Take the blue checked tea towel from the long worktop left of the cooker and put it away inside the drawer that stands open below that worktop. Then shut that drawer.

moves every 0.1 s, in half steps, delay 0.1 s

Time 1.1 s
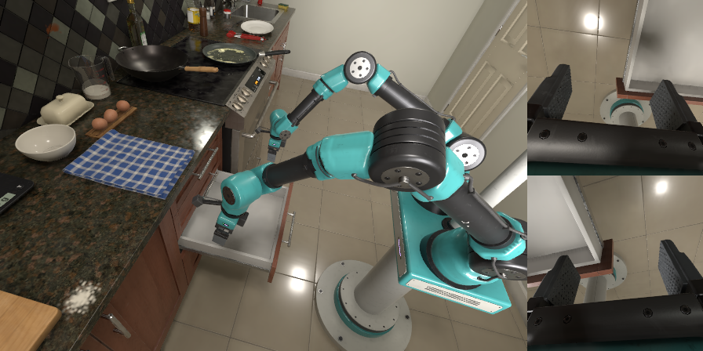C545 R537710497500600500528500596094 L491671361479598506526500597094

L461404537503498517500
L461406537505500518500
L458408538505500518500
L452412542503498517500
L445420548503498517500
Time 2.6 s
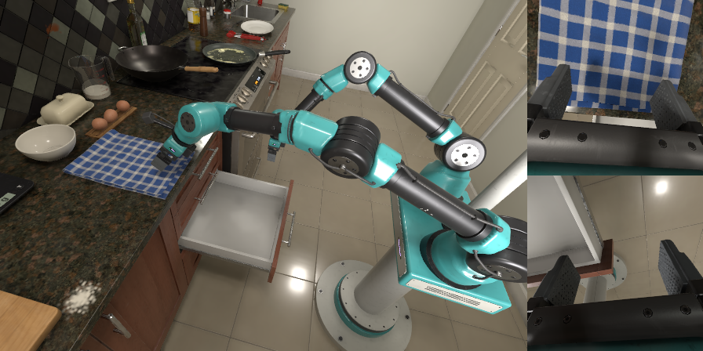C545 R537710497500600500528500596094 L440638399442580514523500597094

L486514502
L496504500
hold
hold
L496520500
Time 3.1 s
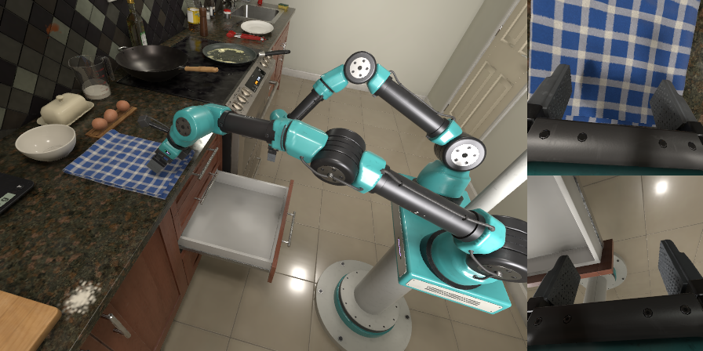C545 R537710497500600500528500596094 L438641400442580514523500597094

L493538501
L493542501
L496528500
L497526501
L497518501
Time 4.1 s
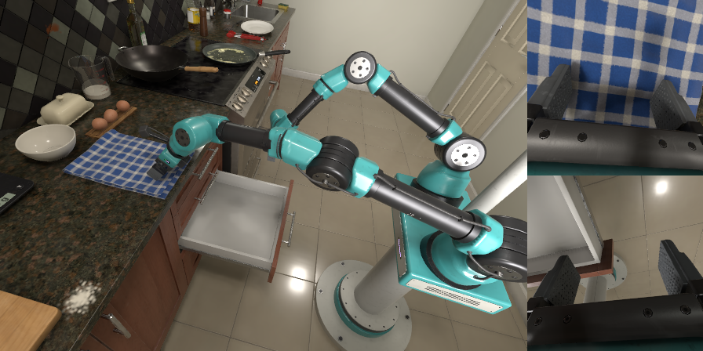C545 R537710497500600500528500596094 L436650400441580514523500597094

L499510502500500500490
L500508500500500500490
L500508500500500500490
L500510500500500500490
hold
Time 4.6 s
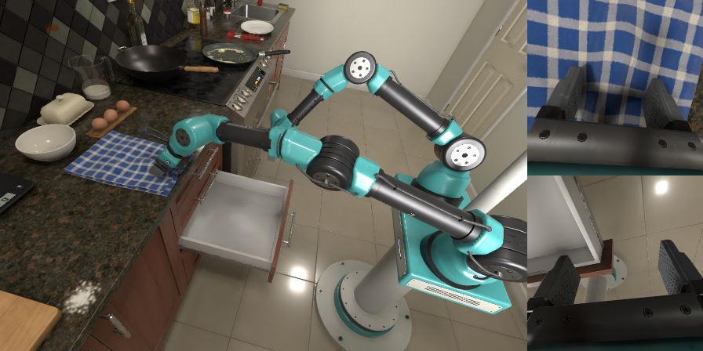C545 R537710497500600500528500596094 L436650400441579514523500597068

L500508500500500500490
L499508502500500500490
L499510502500500500490
hold
L500510500500500500493
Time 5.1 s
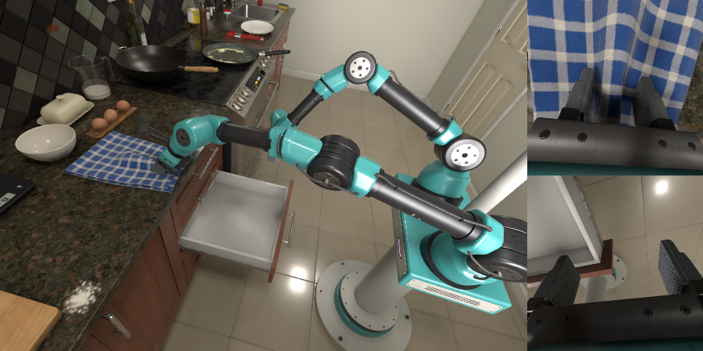C545 R537710497500600500528500596094 L436650400440579514523500597047

hold
L500510500500500500492
hold
L500510500500500500491
hold
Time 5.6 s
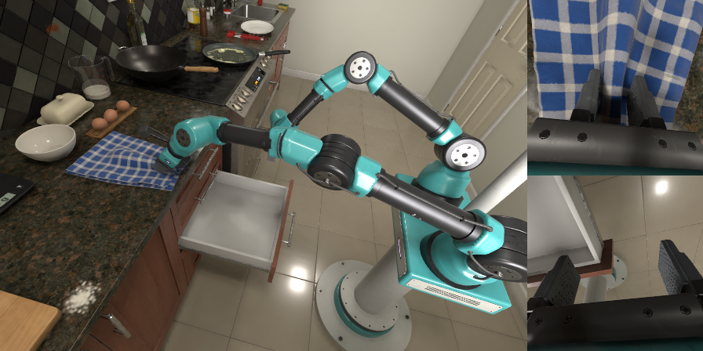C545 R537710497500600500528500596094 L436649400440578515523500597029

L500510500500500500493
hold
L502510501498500499490
L502510501498500499490
L501510503500502500492
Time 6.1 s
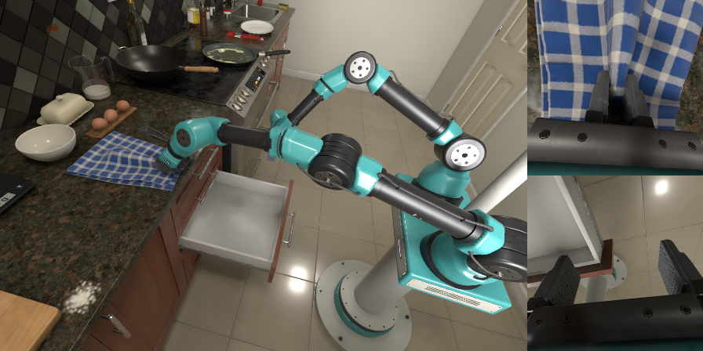C545 R537710497500600500528500596094 L436649400439578514523500597016

L501510503500502500492
L501510503501500498493
L501510503501500498493
L501510503501500498493
hold
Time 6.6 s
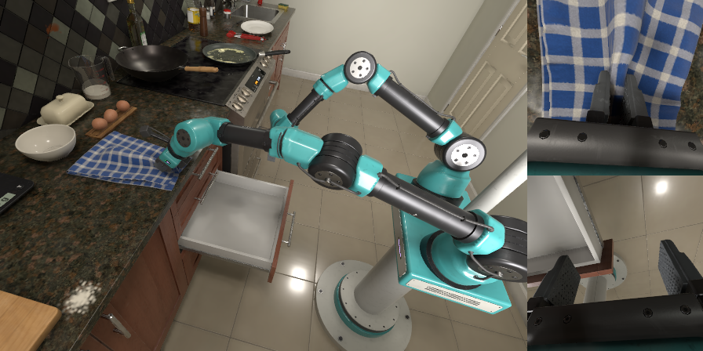C545 R537710497500600500528500596094 L436649400439578515523500597014

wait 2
L505492502
L513470501
L521440498500500500500
L526416496500500500494
L530406496500500500494
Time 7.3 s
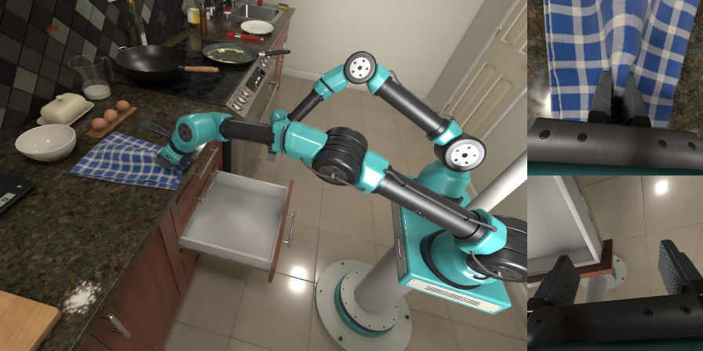C545 R537710498500600500528500596094 L438643400439578514523500597012

L530404496500500500494
L532398497
L535402496
L538404498
L541408501499500497500
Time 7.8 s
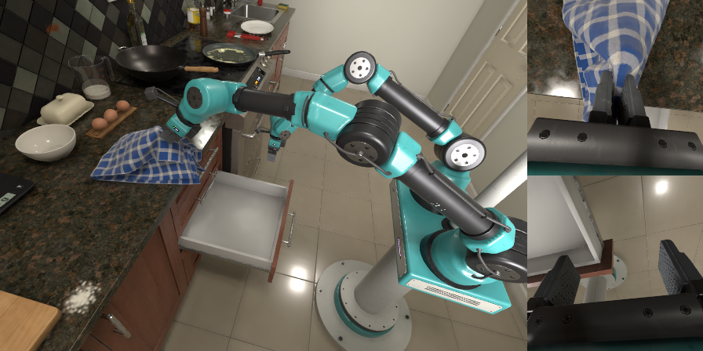C545 R537710497500600500528500596094 L447617398439578514523500597011

L546408501498500490500
L551410503497500483500
L555418505494500480500
L558422507495498478500
L552434506497498479500
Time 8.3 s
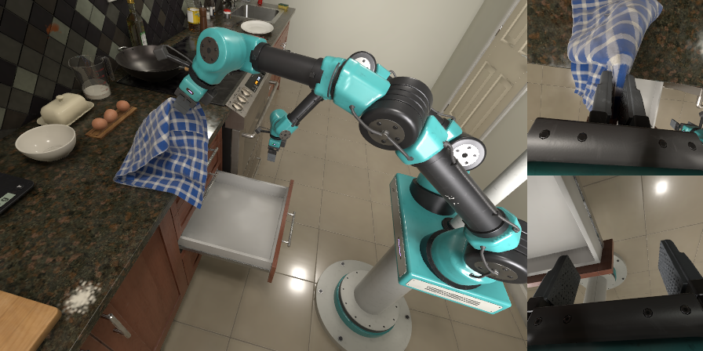C545 R537710497500600500528500596094 L460592399447584512523500597011

L539452507497500483500
L523474504
L508492501499500497500
hold
hold
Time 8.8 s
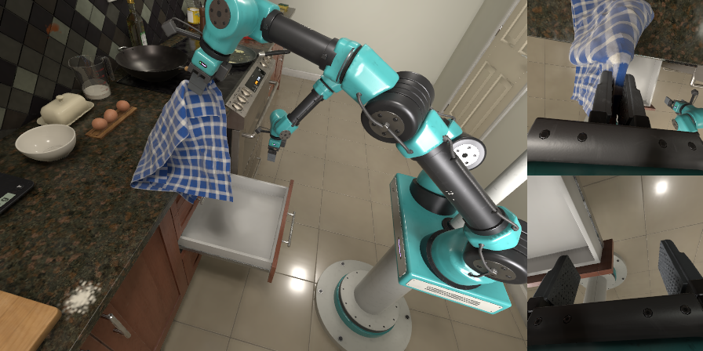C545 R537710497500600500528500596094 L469581400457590510522500597011

hold
hold
hold
hold
hold
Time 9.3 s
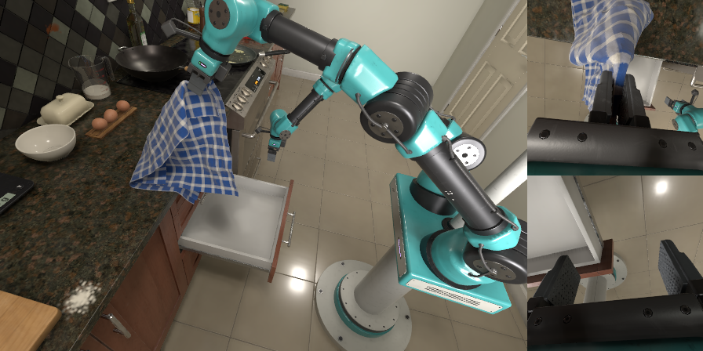C545 R537710497500600500528500596094 L469581400457590510522500597011

hold
hold
hold
hold
hold
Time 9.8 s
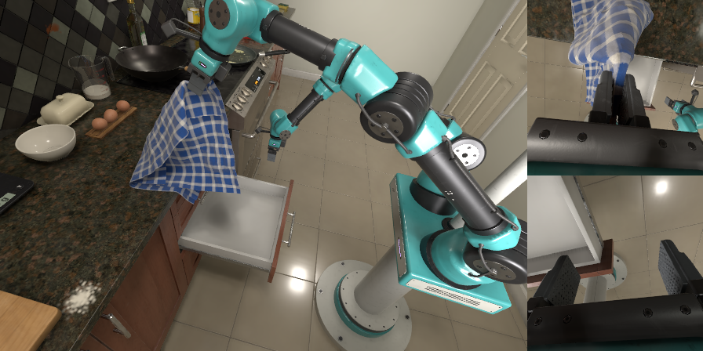C545 R537710497500600500528500596094 L469581400457590510522500597011

hold
hold
hold
hold
hold
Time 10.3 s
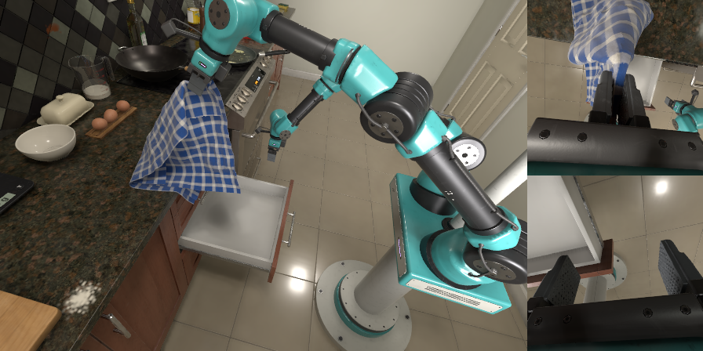C545 R537710497500600500528500596094 L469581400457590510522500597011

hold
hold
hold
hold
hold
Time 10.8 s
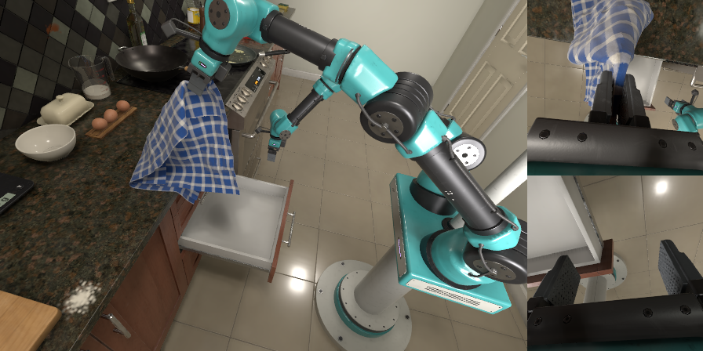C545 R537710497500600500528500596094 L469581400457590510522500597011

hold
hold
hold
hold
hold
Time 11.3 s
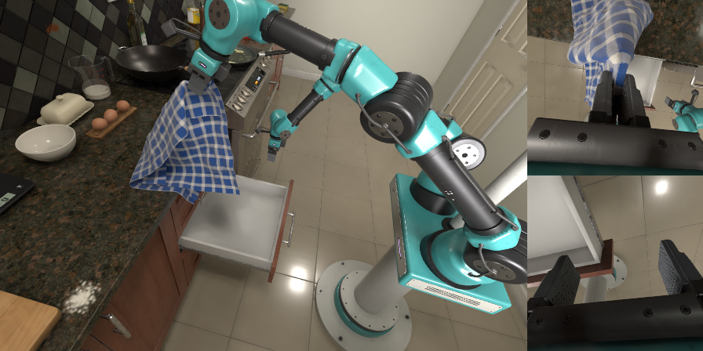C545 R537710497500600500528500596094 L469581400457590510522500597011

R510500518 L514482508
R522500539 L532464517
R532500556 L546450525
R534500560 L549448527
R531500553 L556450532501500503500
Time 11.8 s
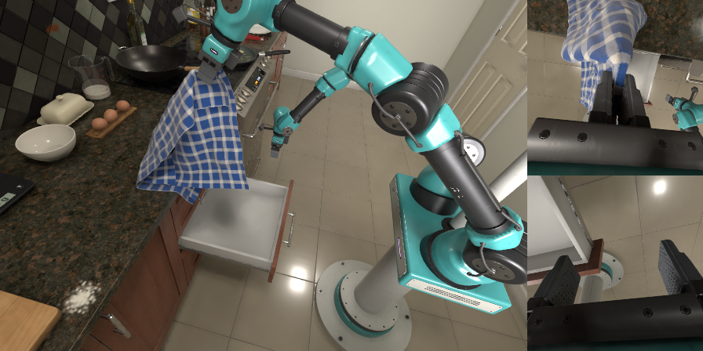C545 R542710506500600500528500596094 L476573404457590510522500597011

R522500539 L558452533
R511500520 L559458535
L559464540500498500500
L562466542
L563472544501500503500
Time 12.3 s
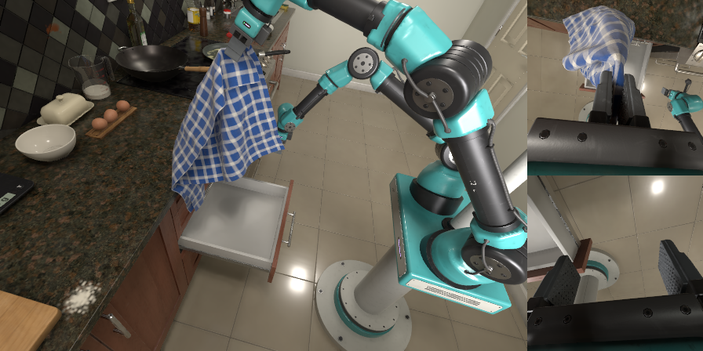C545 R546710514500600500528500596094 L492562414456589510521500598011

L563478544
L562482543
R500500500 L548486535
L536490527
L519496515
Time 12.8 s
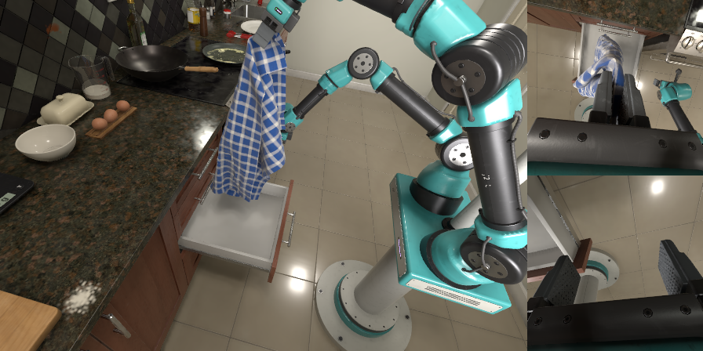C545 R546710513500600500528500596094 L507557425454588510522500598011

hold
hold
hold
hold
hold
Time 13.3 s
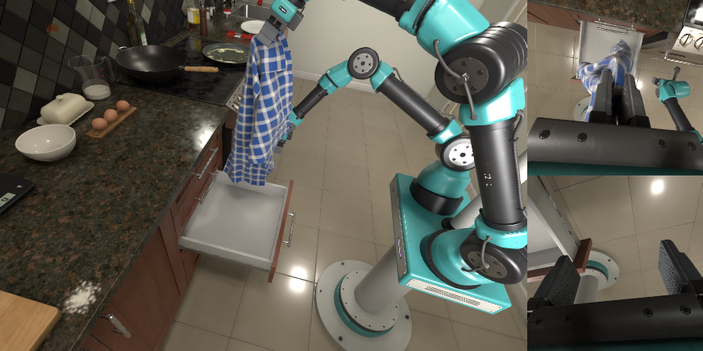C545 R546710513500600500528500596094 L509556426455589510522500598011

hold
hold
hold
hold
hold
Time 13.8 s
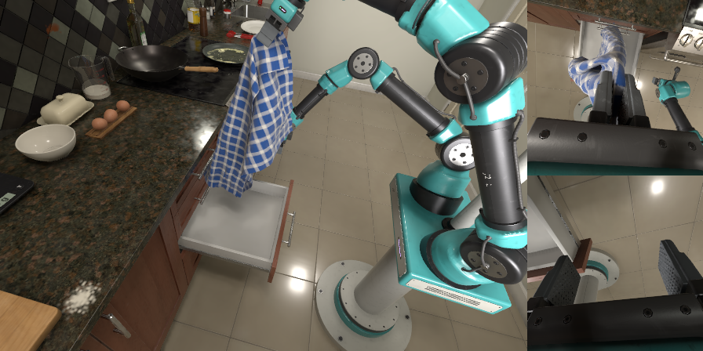C545 R546710513500600500528500596094 L508556426455589510522500598011

hold
hold
hold
hold
hold
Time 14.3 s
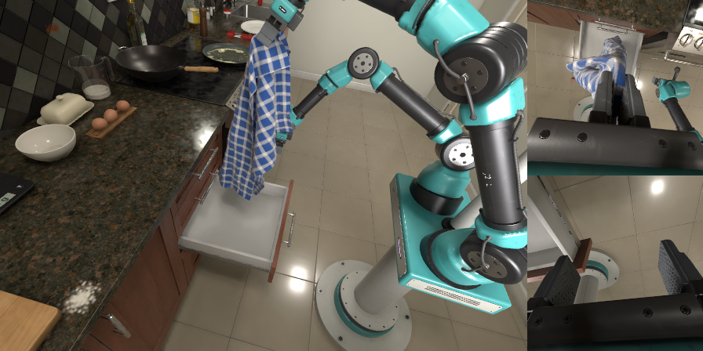C545 R546710513500600500528500596094 L508556426455589510522500598011

hold
hold
hold
hold
hold
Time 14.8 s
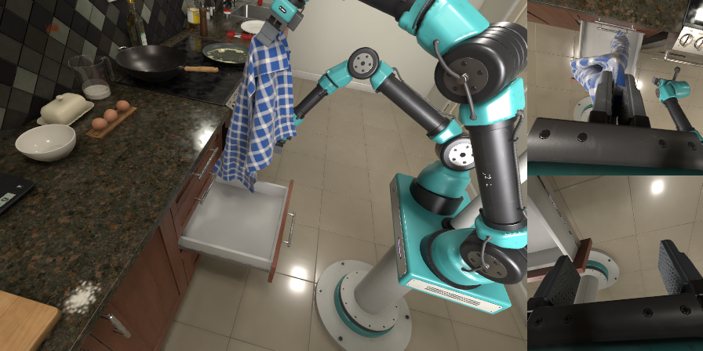C545 R546710513500600500528500596094 L508556426455589510522500598011

hold
hold
hold
hold
hold
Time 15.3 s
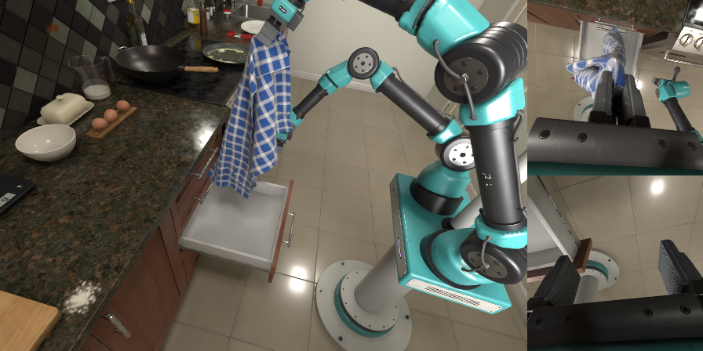C545 R546710513500600500528500596094 L508556426455589510522500598011

hold
hold
hold
hold
hold
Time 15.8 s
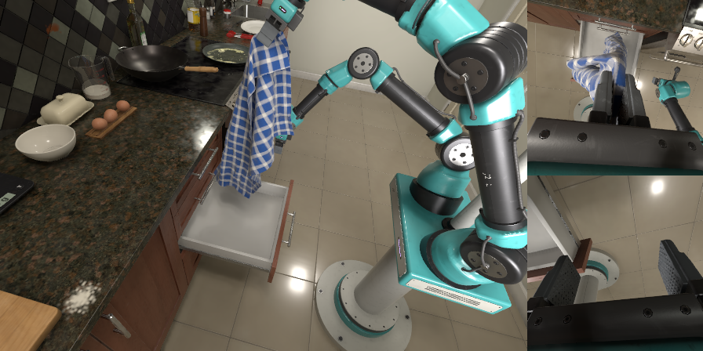C545 R546710513500600500528500596094 L508556426455589510522500598011

hold
hold
hold
hold
hold
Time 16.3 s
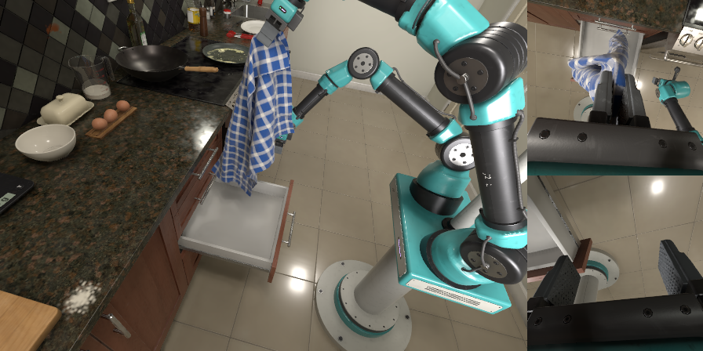C545 R546710513500600500528500596094 L508556426455589510522500598011

hold
hold
hold
hold
hold
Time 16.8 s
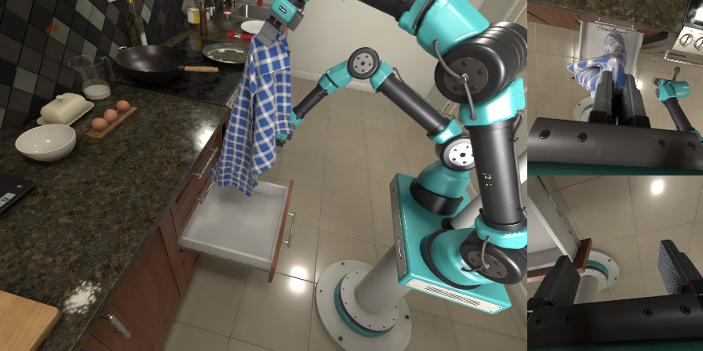C545 R546710513500600500528500596094 L508556426455589510522500598011

hold
hold
hold
hold
hold
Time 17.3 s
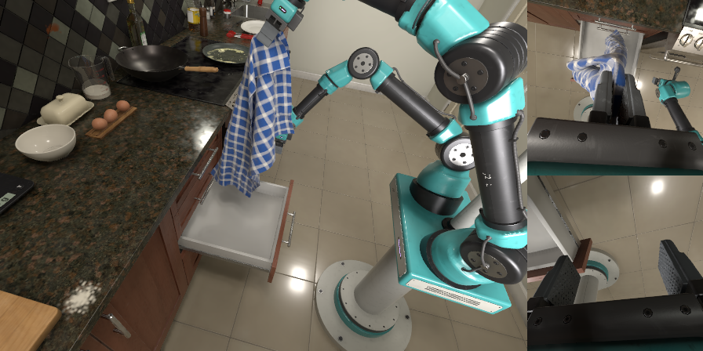C545 R546710513500600500528500596094 L508556426455589510522500598011

hold
hold
hold
hold
hold
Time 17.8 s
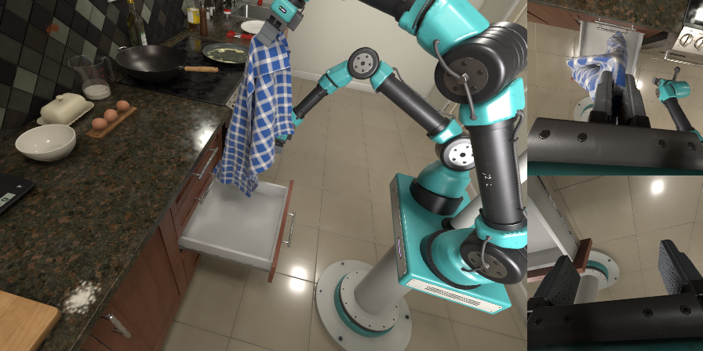C545 R546710513500600500528500596094 L508556426455589510522500598011

hold
hold
hold
hold
hold
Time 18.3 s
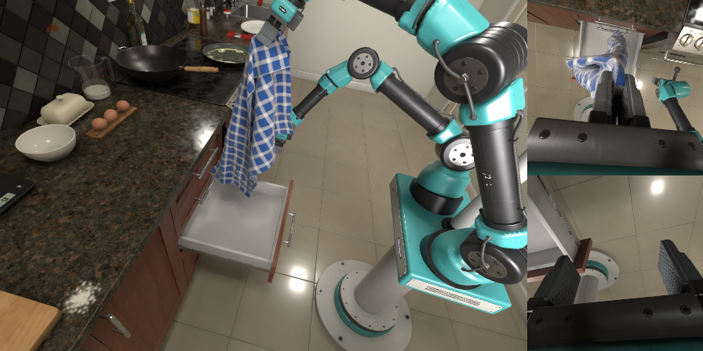C545 R546710513500600500528500596094 L508556426455589510522500598011

hold
hold
hold
hold
hold
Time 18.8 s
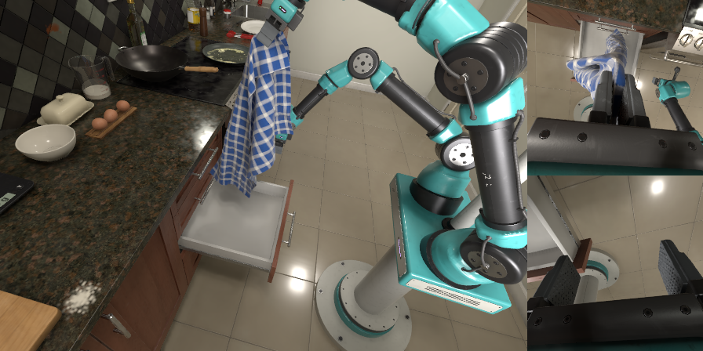C545 R546710513500600500528500596094 L508556426455589510522500598011

hold
hold
hold
hold
hold
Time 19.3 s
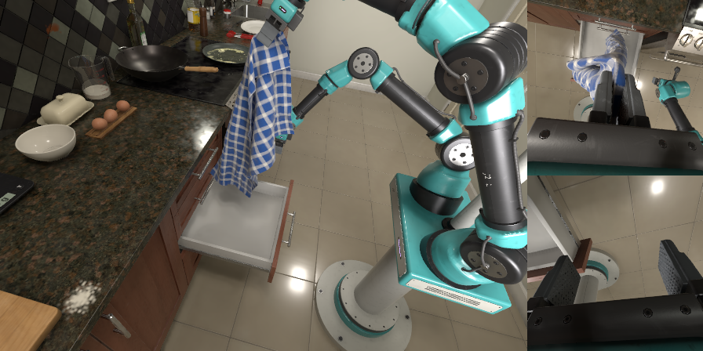C545 R546710513500600500528500596094 L508556426455589510522500598011

hold
hold
hold
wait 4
L499526506
L497556516499500497500
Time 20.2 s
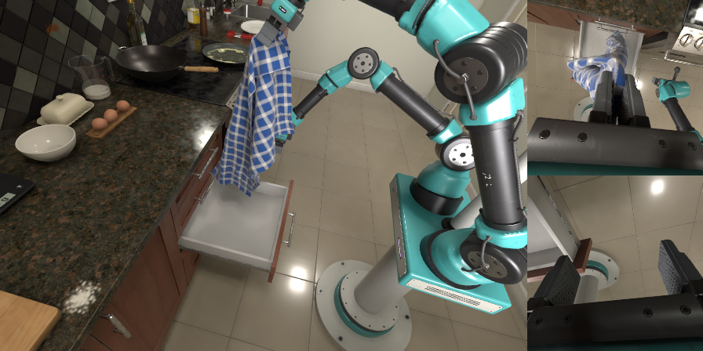C545 R546710513500600500528500596094 L508556426455589510522500598011

L495578522498500495500
L495590526499500493500
L495596526499500493500
L495596526499500493500
L495594526499500493500
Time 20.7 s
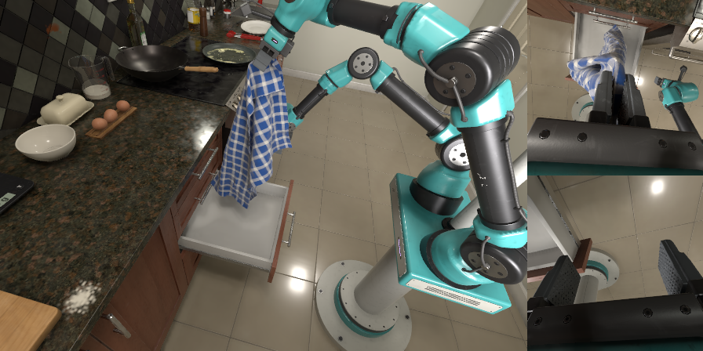C545 R546710513500600500528500596094 L507577432459591509521500598011

L494594528499500493500
L495594526500500496500
L495596522500500496500
L493596510499500493500
L492594499499500493500
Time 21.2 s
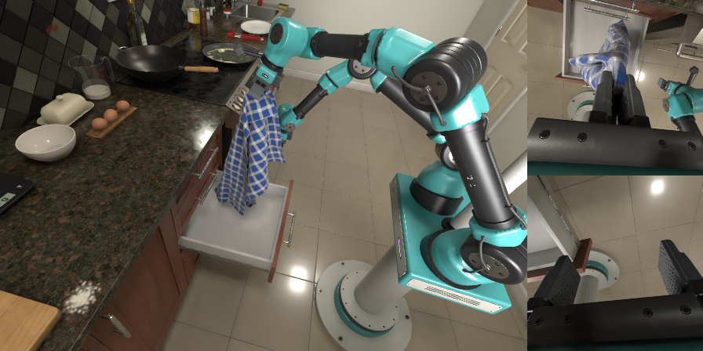C545 R546710513500600500528500596094 L506604439464593508521500598011

L491596485498500495500
L489590471500500496500
L488590459500500496500
L490586454500500496500
L489586451500500496500
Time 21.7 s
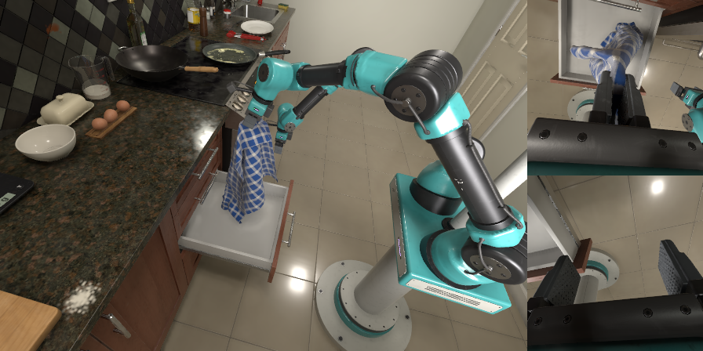C545 R546710513500600500528500596094 L503629433469595507521500598011

L489582451499500497500
L488584453497500497500
L488582453500500496500
L489586451500500496500
L489584451500500496500
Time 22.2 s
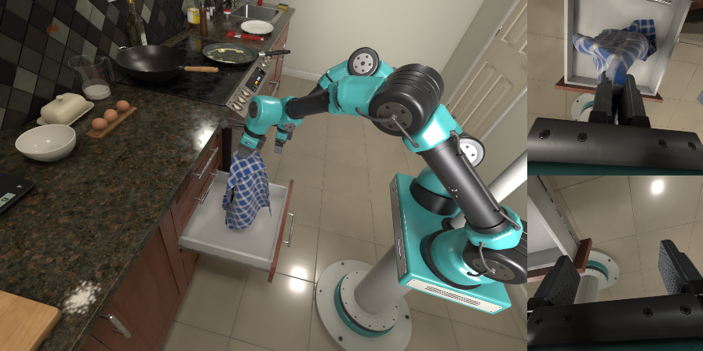C545 R546710513500600500528500596094 L500652420473596506521500598011

L488586453498500495500
L490586454
L491588461499500497500
L493592468500500496500
L498594490
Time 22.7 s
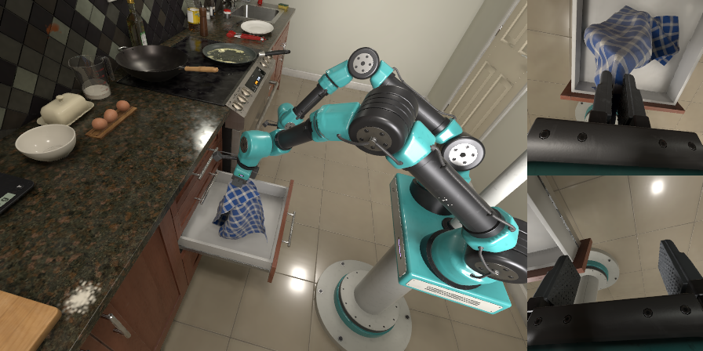C545 R546710513500600500528500596094 L497676408477597505521500598011

L502596510
L506590529500500500500
L510586542
L513582550
L512582551
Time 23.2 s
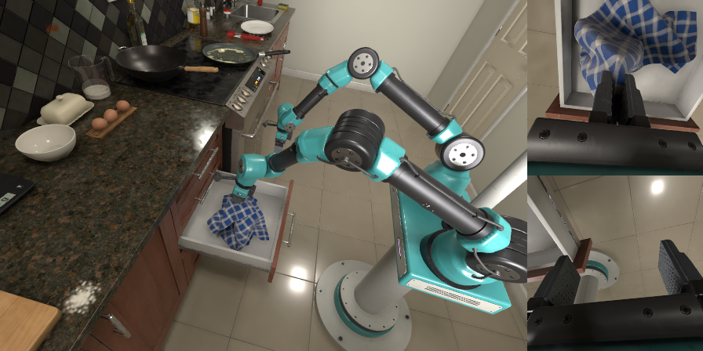C545 R546710513500600500528500596094 L498701412478597505521500598011

L512582551
L512584551
L512582551
L514582552
L513580554
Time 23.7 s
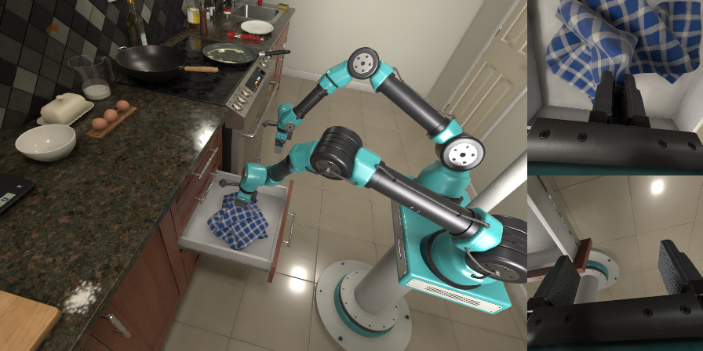C545 R546710513500600500528500596094 L501724426478597505521500598011

L513580554
L512580556
L512576556500500500500
L514570557
L513560554
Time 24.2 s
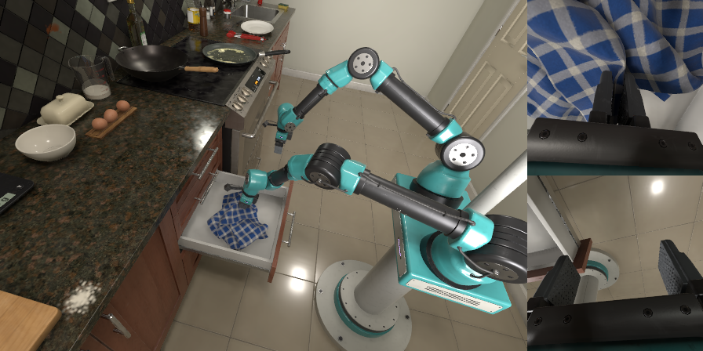C545 R546710513500600500528500596094 L504745441478598505521500598011

L510548542
L506532529
L502516514
L500504504
hold
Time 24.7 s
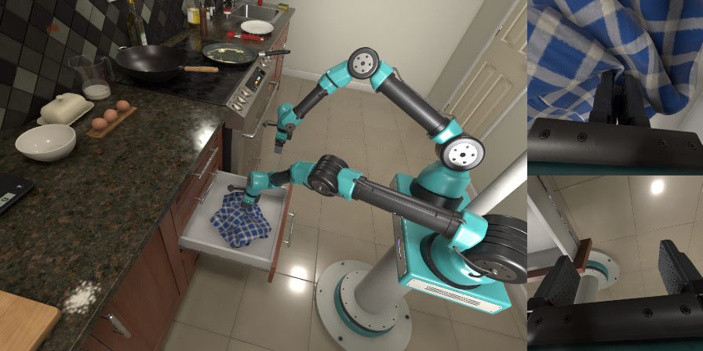C545 R546710513500600500528500596094 L507757451478598505521500598011

hold
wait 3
L500500500500500500529
hold
hold
hold
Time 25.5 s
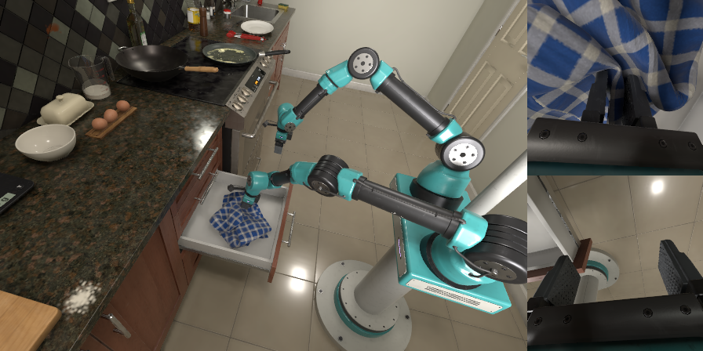C545 R546710513500600500528500596094 L507757451478597505521500598025

hold
hold
L500492500500500500540
L500474500500500500540
L497450501500500500540
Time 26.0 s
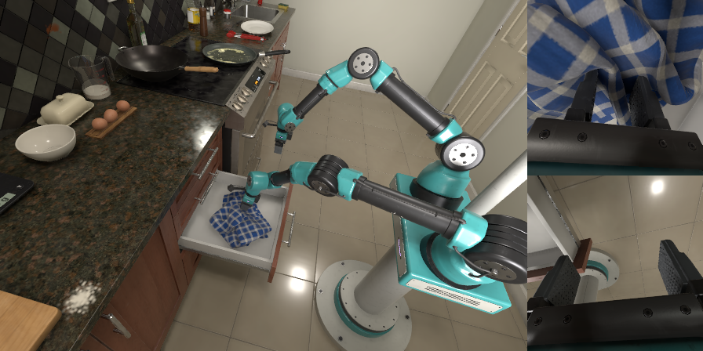C545 R546710513500600500528500596094 L507756451478597505521500598042

L500426500500500500540
L503406497500500500534
L512394492
L529406480
L552420462499500497500
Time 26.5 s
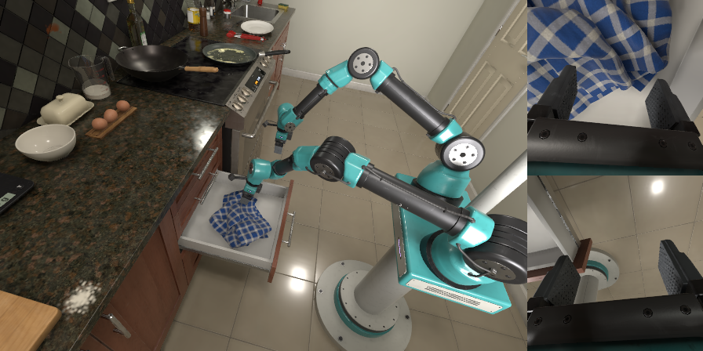C545 R546710513500600500528500596094 L508735450478597505521500598087

L571446449500500496500
L585472440500500496500
L592494434498500495500
L594502433498500495500
L593502435500500496487
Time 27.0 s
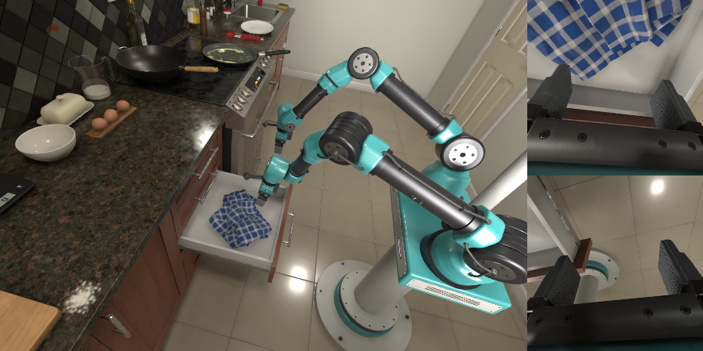C545 R546710513500600500528500596094 L527722436480598504521500598094

L592502432500500496500
L592504432499500493478
L592504432
L592504434500500496482
L594508433500500496500
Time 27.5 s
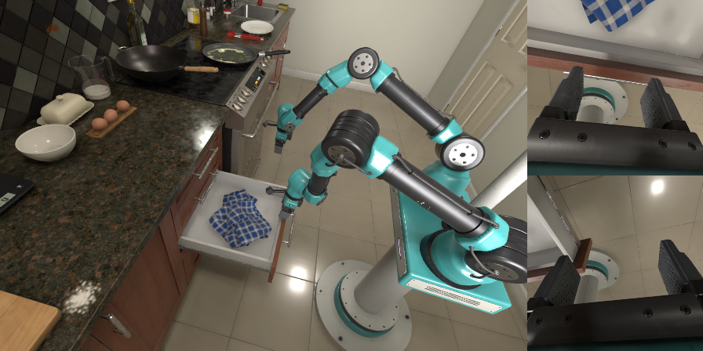C545 R546710513500600500528500596094 L552722419483598503521500598069

L588520437498500495482
L579544442
L560572455500500496483
L535594472500500496500
L512606488500500496482
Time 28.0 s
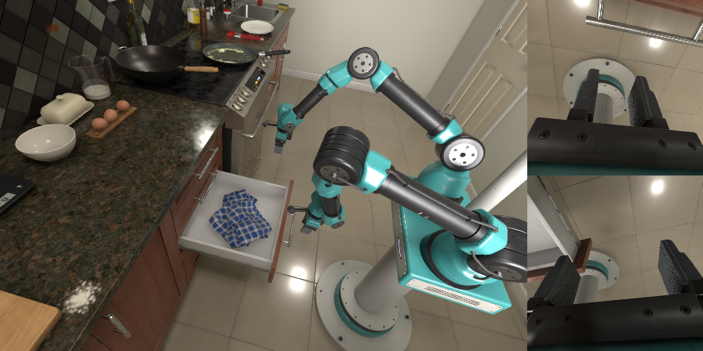C545 R546710513500600500528500596094 L574731403487599503521500598033

L500608496500500496500
L496594500499500497500
L496572500
L496544500
L497518501500500500500
